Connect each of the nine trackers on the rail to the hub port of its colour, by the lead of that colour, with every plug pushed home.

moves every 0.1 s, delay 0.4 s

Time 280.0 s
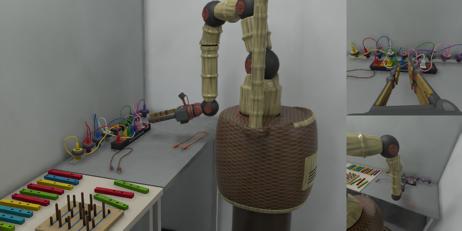C517 R480662775408528525526497597023e550535751

R491494483505461490500
R489495482507460491500
R487495480508459491500
R487495478509458492500
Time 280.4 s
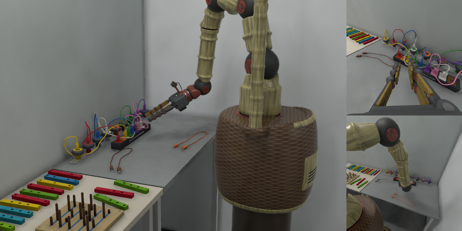C517 R477656764417550474469497595023e552522753

R487495477510458494500
R487496476511458496500
R487496474511458497500
R487496473512458499500
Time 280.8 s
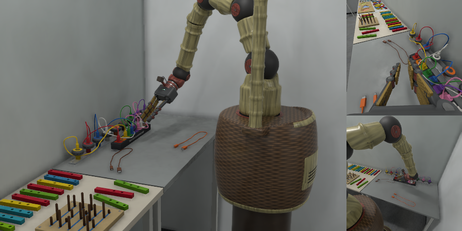C517 R473654756449563441423497563023e541521753

R487496473512458501500
R488497473511458503500
R490497472511458504500
R490497472510458506500
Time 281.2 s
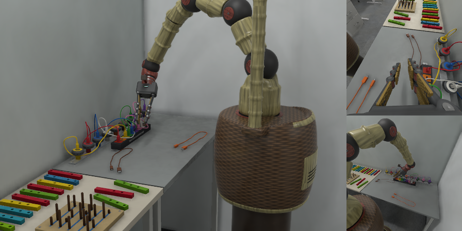C517 R468653748488573433401498515023e525523746

R491498472509457508500
R493499472508457509500
R494499472507457510500
R494498472504456512500
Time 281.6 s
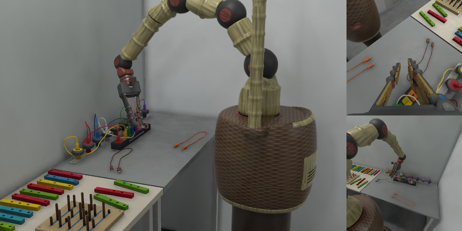C517 R462653736527585454415499448023e512522730

R494499472502455513500
R495500473500455513500
R495501474499455512500
R495502475497455512500
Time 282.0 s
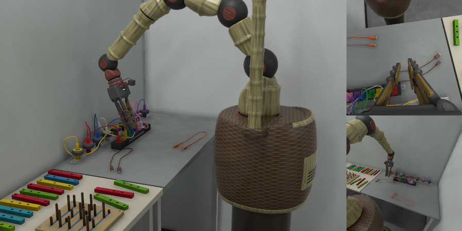C517 R458653724535593486462500407023e509517712

R495502476494456511500
R496503478493458510500
R495504479492459508500
R495505480491461506500
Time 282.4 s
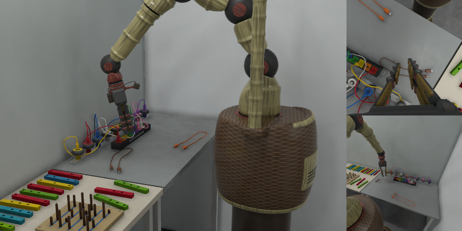C517 R456654712520598505528500404023e515510698

R494506480491462505500
R494509478491462504500
R493514475491462503500
R491525473491466501500
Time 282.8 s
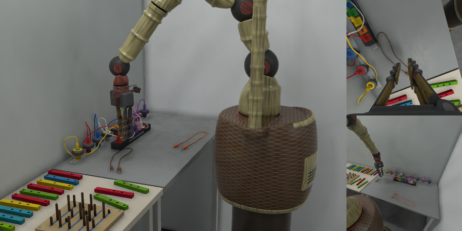C517 R453655702503600503579500439023e520506694

R490534473492471500500
R494534481495482500500
R498526491
R502513498
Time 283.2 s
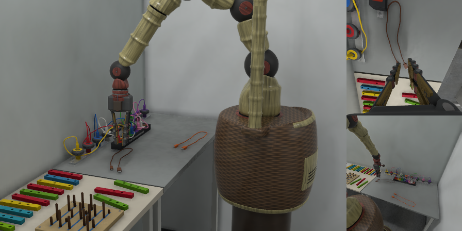C517 R450660693499600491599500489023e517509694

R502504500
hold
hold
hold
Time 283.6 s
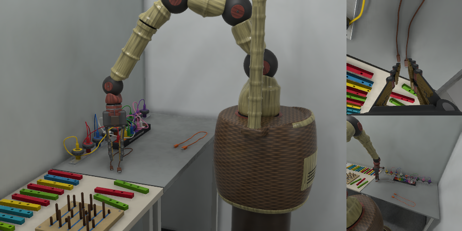C517 R447674685504599484598499517023e508521693

hold
hold
R502498501
hold
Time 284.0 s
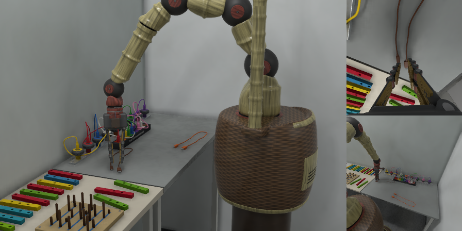C517 R447675684503599484599500517023e507522693

R502498501
hold
hold
R504499496
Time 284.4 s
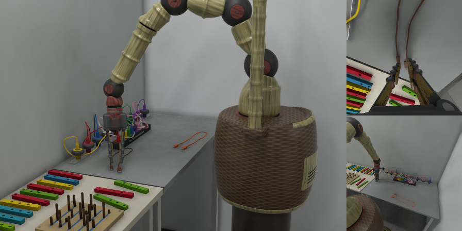C517 R447675685503599484599500517023e508522693

R506499491500499500500
R509499485
R510499482
R511500481
R511501481
R509505484500499500500
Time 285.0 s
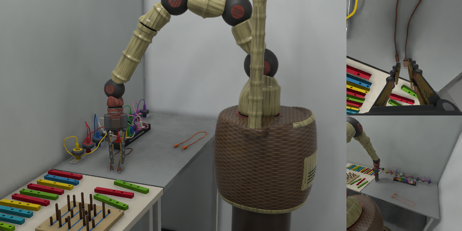C517 R448676683503599484598500517023e508521692

R507508488
R505510494
R503509499
R501506501
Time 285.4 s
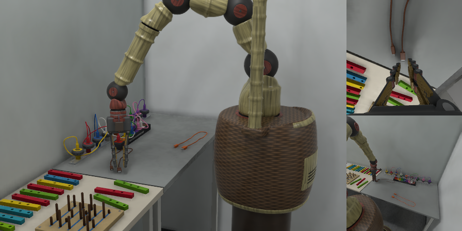C517 R452676675503599484598500518023e509520687

R500503500
R499501500
R498499499
R497498499
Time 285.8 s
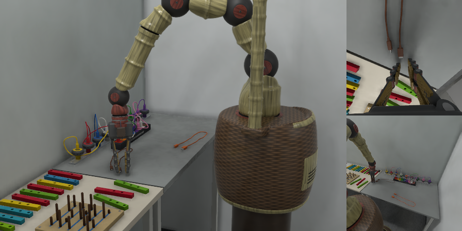C517 R454681672504599484598499519023e508523685

R497499500
R498499506
R498498511
R499498514
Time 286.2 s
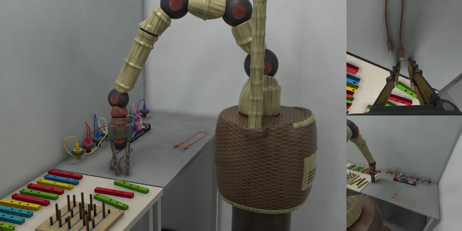C517 R453682672503599484598500519023e507524685

R499498514
R499498513
R499498513
R499498513
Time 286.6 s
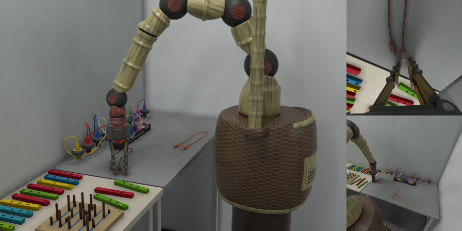C517 R451682673504599484598500519023e506525687

R499498513
R499498513
R499499512
R500499508
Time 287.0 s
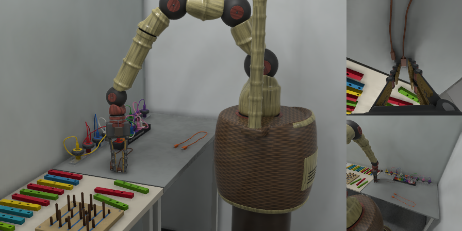C517 R450682679503599484598500518023e506525690

hold
R501498501
hold
hold
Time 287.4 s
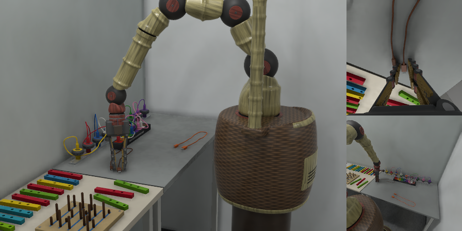C517 R449682685503599484598500519023e506526693

R501500501
R500501502501501501477
hold
R501501501500500500500
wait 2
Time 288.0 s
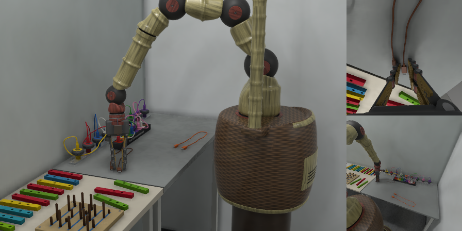C517 R449682685503599484598500519023e505526693

hold
hold
hold
hold
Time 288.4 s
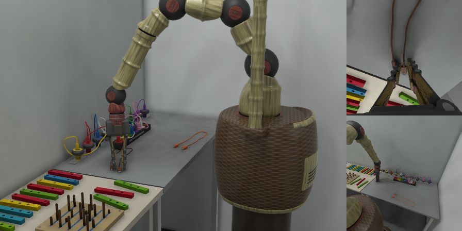C517 R449682686504599485598499518017e505526693

hold
R501498500500500500500
hold
hold
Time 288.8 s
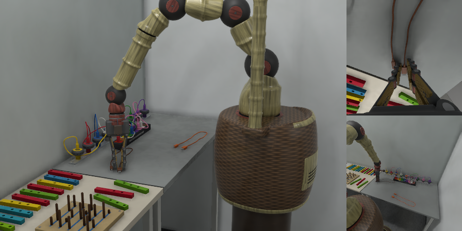C517 R449682686504599484598499518016e505526693

hold
R502498500500500500510
R502498500500500500506
hold
hold
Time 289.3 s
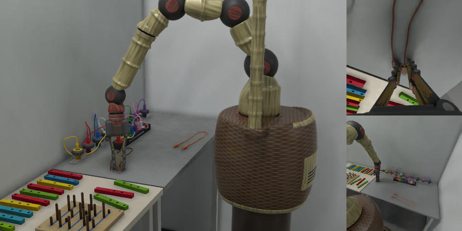C517 R449682686504599484598499518016e505526693

hold
hold
R501499501
R500498501500500501500
R500498500500501501500
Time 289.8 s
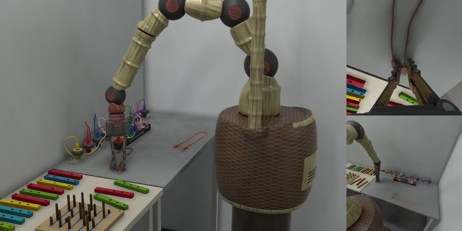C517 R449682686504599485598499518018e505526693

R501498499500505500500
R502499499500506500500
R502500499500504500500
R502501500
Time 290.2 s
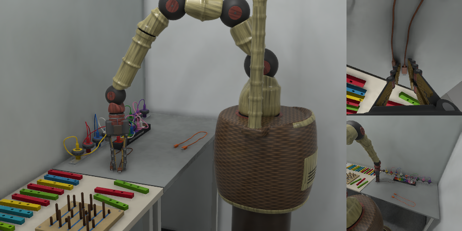C517 R449682686504599485598499518022e505526693

hold
hold
hold
R502501500500500500478
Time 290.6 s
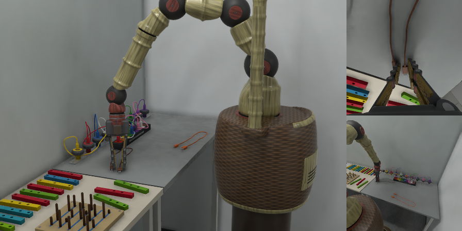C517 R449682685503599485599499512022e505526693

hold
hold
hold
hold
hold
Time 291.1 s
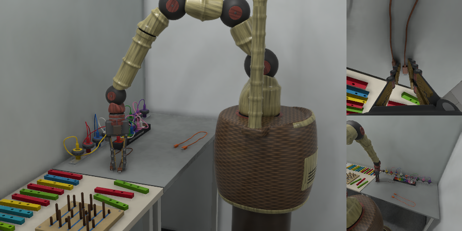C517 R449682685503599485599499511022e505526693

hold
hold
hold
hold
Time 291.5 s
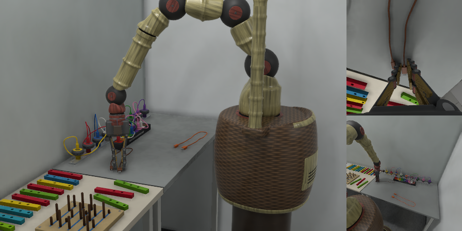C517 R449682686504599485599498511016e505526693

R500489500
R501477501500501501500
R508461509501507501500
R516453518504514500500
R520459526507522499500
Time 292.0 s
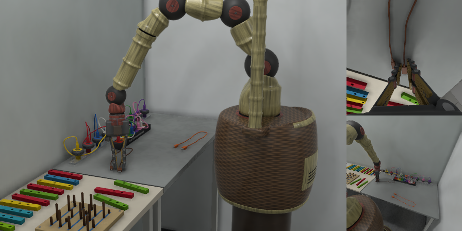C517 R449682686504599485599498511016e505526693

R521472529509528498500
R518483528509531497500
R513488526509532496500
R511491525510534494500
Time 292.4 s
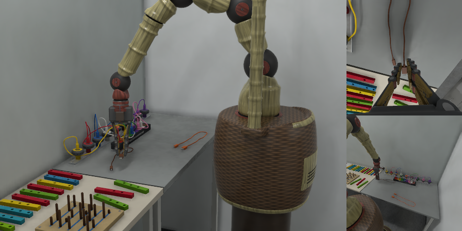C517 R453667690500599488600500497016e514515694

R510492524510535493500
R510493525509537492500
R509494527508538491500
R508495529507539490500
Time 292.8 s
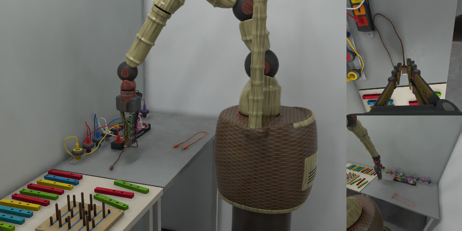C517 R459660702502600500589499454016e521507695

R507495531506540488500
R507496531504540488500
R506497532502540488500
R507497532500540488500
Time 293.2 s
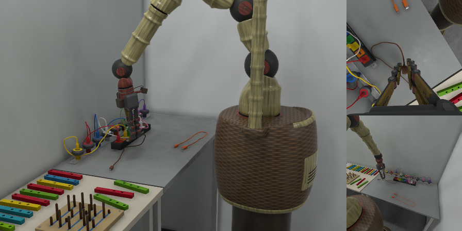C517 R462658712516598508553498415016e519508697

R507497532499539488500
R507497532497538488500
R507498532495537489500
R508499532494537491500
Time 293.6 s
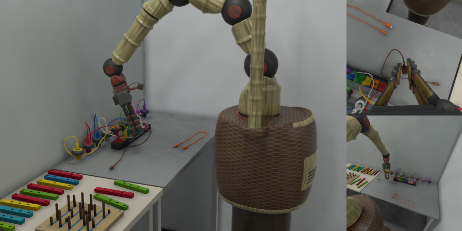C517 R464657725536593497496498400016e512514707

R508499531493536492500
R508499530492536493500
R508498530491535494500
R509499530490535495500
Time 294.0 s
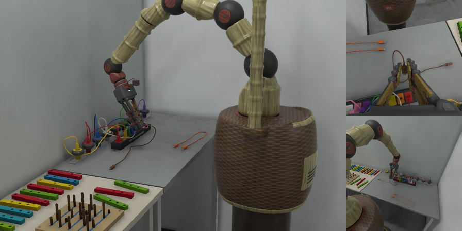C517 R466656737543587474450499414016e508524724

R509499530490535496500
R510500529490535498500
R510499528490535499500
R510500527489536501500
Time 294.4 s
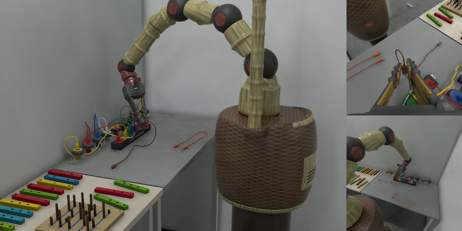C517 R469656752527576442410499457016e512532743

R509500527489536502500
R509500526490536503500
R509499525491536505500
R508500523491537506500
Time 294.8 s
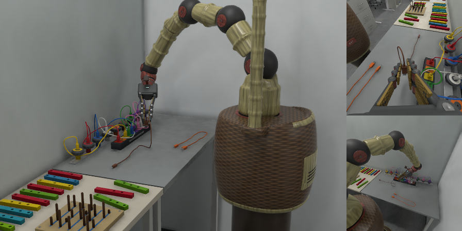C517 R472657763500567426400500500016e524536759

R507500522492537507500
R506501522493536508500
R505500521494536509500
R504501520495536510500
